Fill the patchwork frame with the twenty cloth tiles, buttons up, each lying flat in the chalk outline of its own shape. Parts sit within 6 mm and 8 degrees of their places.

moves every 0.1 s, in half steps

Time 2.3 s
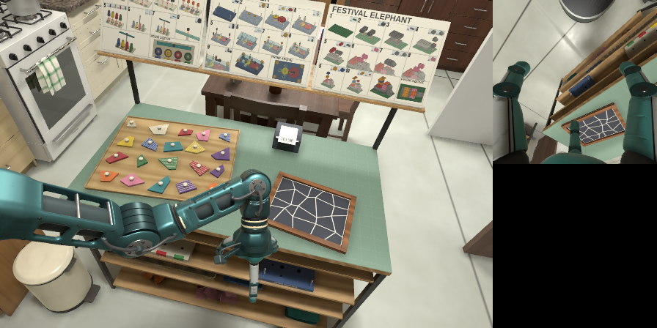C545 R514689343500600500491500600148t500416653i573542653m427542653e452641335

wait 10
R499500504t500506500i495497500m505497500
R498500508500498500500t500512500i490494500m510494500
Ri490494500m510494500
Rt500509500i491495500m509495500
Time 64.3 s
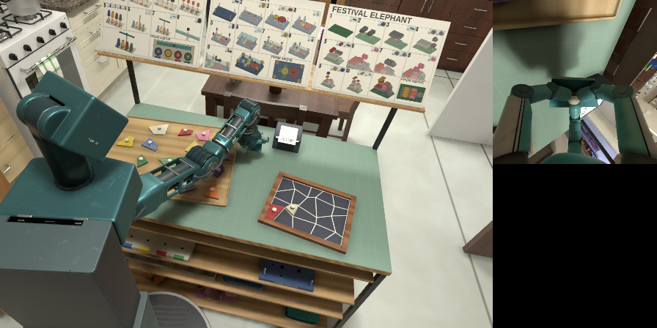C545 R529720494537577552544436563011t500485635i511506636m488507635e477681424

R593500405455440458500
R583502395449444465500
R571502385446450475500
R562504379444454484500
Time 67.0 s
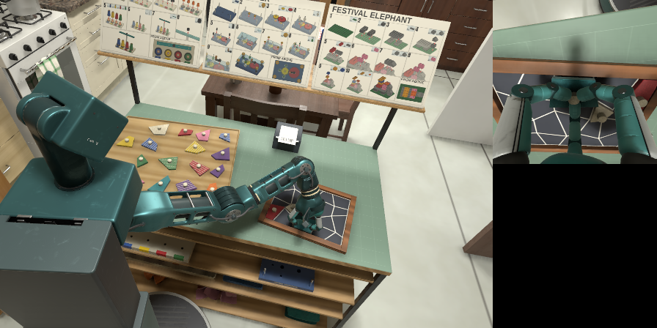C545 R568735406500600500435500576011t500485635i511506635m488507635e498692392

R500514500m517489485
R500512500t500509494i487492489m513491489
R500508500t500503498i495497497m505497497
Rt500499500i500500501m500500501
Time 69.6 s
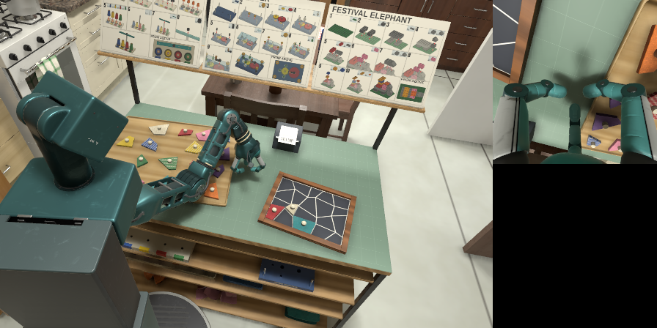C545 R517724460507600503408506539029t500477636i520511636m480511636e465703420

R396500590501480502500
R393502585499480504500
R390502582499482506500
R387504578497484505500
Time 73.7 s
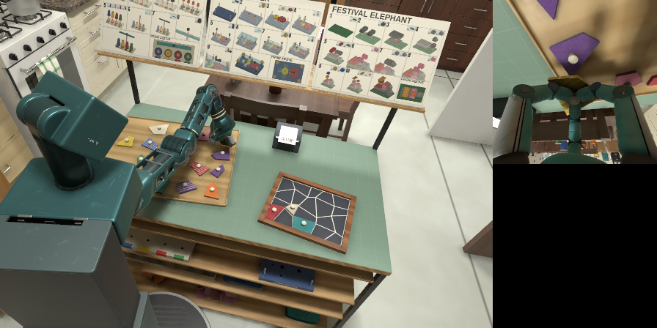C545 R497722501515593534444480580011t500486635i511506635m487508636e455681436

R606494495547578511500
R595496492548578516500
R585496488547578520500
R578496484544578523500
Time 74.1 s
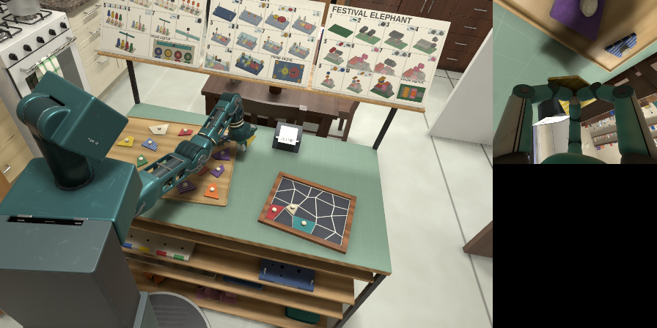C545 R517721499528581551496448585011t500486635i511506635m487508636e467681430

R569496478539578528500
R562498474535580533500
R556498466532580537500
R551500459529578540500
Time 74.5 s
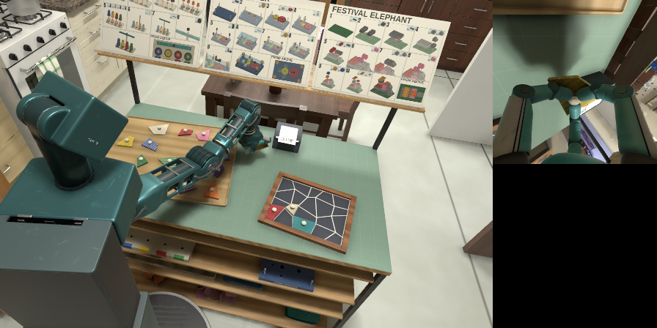C545 R528720495538577551546436561011t500486635i511506635m487508636e477681424

R547500452525578541500
R544500447522578544500
R539500440517576547500
R535502430515576549500
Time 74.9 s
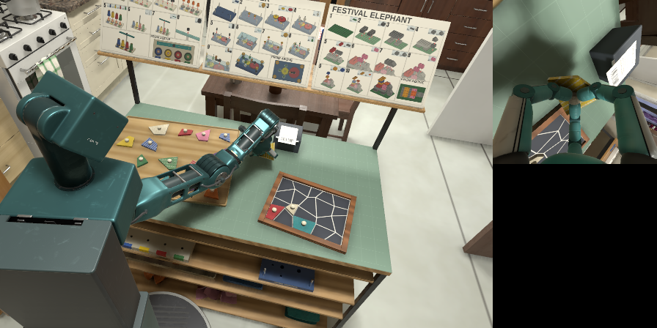C545 R538720483540582542586451514011t500486635i511506635m487508636e485682416

R533502422513576548500
R532504411511578550500
R530504400509578549500
R529506390505580547500
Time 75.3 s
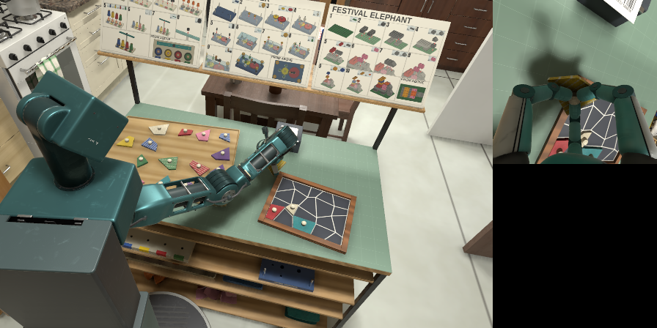C545 R545721462527592527588488454011t500486635i511506635m487508636e493687405

R528508377502580544500
R526508368496578540500
R520514365492576535500
R513520367484572531500
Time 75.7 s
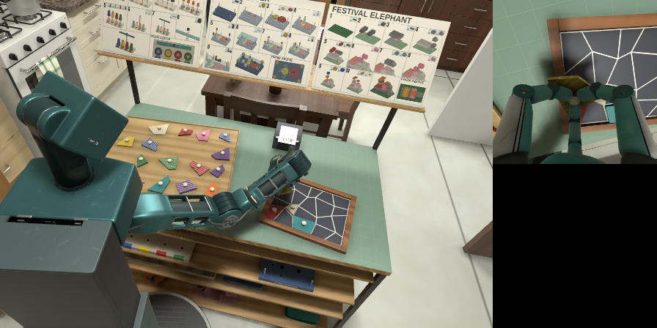C545 R549724435513598513551505414011t500486635i511506635m487508636e497696390

R507526378481568528500t500512492i485492488m517492487
R505528394482562524500t500513491i483491486m519491485
R511526422488556516500t500512492i485492488m517492487
R516522450494546507500t500509494i488494491m514494490
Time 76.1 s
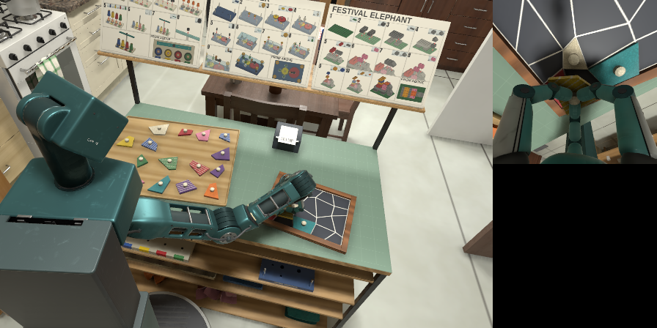C545 R550729416501600501514501401011t500486635i511506635m487508636e497702380

R514518477498528501500m514494490
R506518491m514494490
R502512500m514494490
R500506500500500500500m514494490
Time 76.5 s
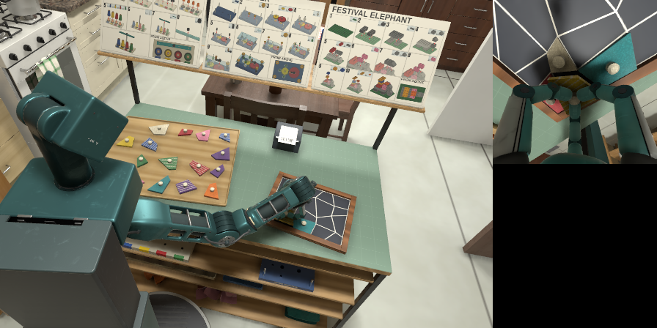C545 R552732413500600500502500400011t500486635i511506636m487508636e496705378

Rm514494490
Rm514494490
Rm514494490
Rm514494490
Rm514494490
Rm514494490
Rm514494490
Rm514494490
Rm514494490
R500506502m514494490
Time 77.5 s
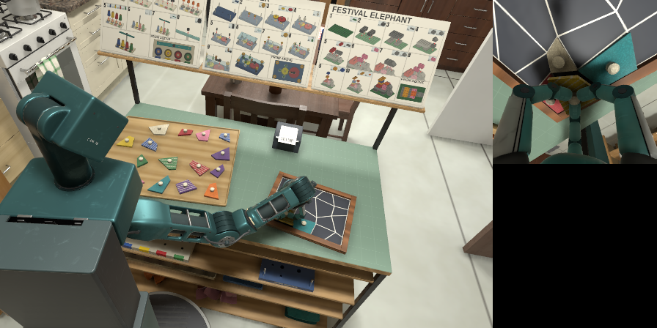C545 R552732413500600500502500400011t500486635i511506636m487508636e496705378

R500514502m514494490
R500518502m514494490
R500516500m514494490
R500514500m514494490
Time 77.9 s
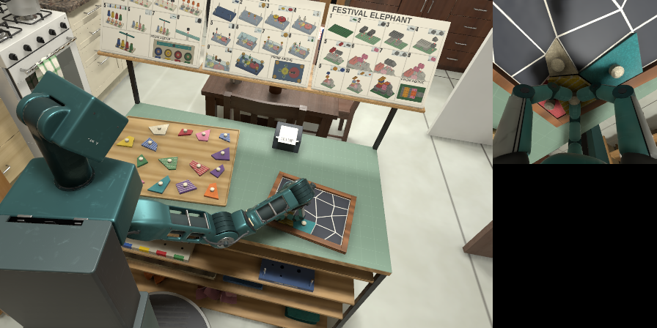C545 R552735413500600500502500400011t500486635i511506636m487508636e495706378

R500512500t500507496i491495494m511496493
R500510500t500502499i497498498m504498498
Rt500499500i501500500m499500500
Rt500499500
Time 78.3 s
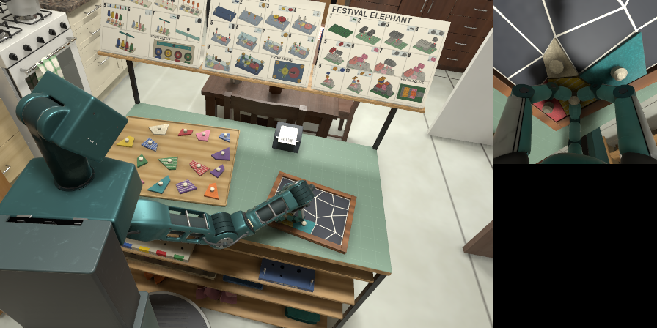C545 R552737413500600500502500400014t500484636i512507636m486508636e495706378

Rt500498500i502501500m499501500
Rt500498500i502501500m498501500
Rt500497500i503502500m497502500
Rt500497499
Rt500497499
Rt500499500m498501500
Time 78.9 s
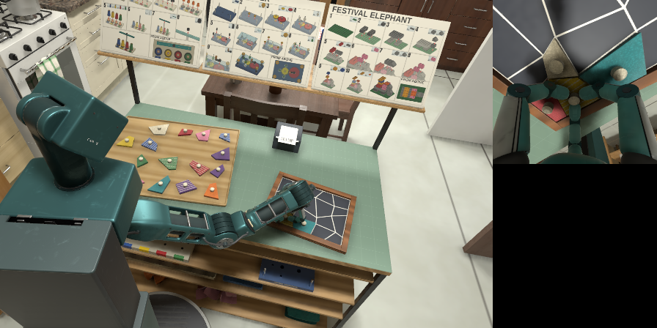C545 R552737413500600500502500400021t500481635i515508636m483510636e495706378

R500498500
R500486500t500501500
R498472501500498500500t500498500i504502500m497502500
R487462511500486498500t500497500i504503500m499501500
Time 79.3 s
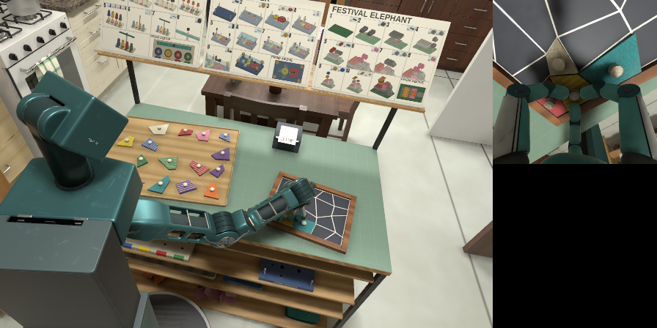C545 R552733414500600500503500400024t500480635i516509636m481511636e496705378

R474462524501472496500t500497501m499501501
R466462556509458490500i502501501
R465462586516448483500i501501501
R461464610522444478500
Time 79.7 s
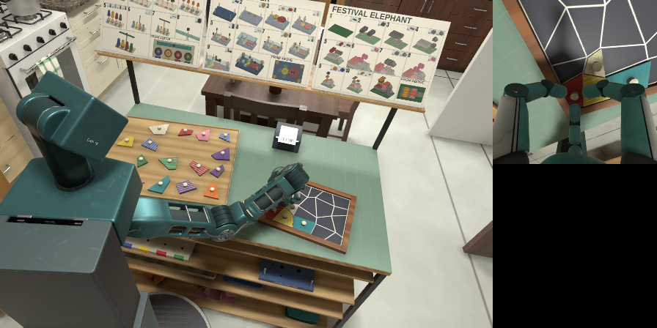C545 R546726427508599509534506406029t500478636i519511636m480512637e495704383

R458466622524444477500
R453472627522444478500
R449476628520444478500
R445486627516444477500
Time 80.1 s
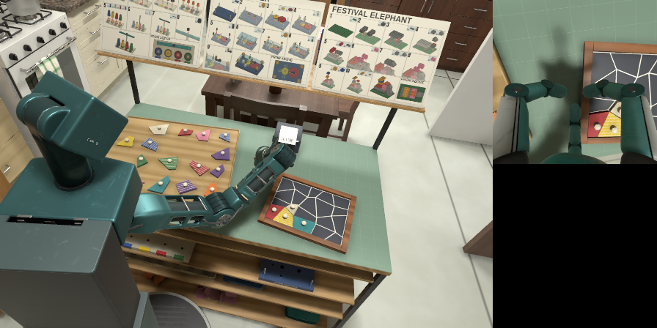C545 R537720450516595526565510425029t500478636i519511637m480511637e491702394

R440492628511442472500
R440498628506438466500
R440502628503434462500
R439504623501432455500
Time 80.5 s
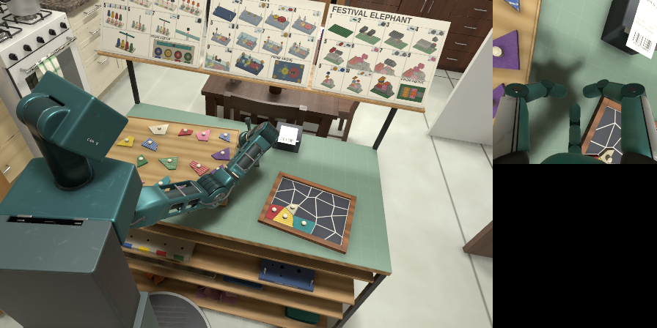C545 R524720480523588541594491466029t500478636i519511637m480511637e485697408

R437506616498428450500
R433504605494426447500
R429500596490424446500
R425498583490422448500
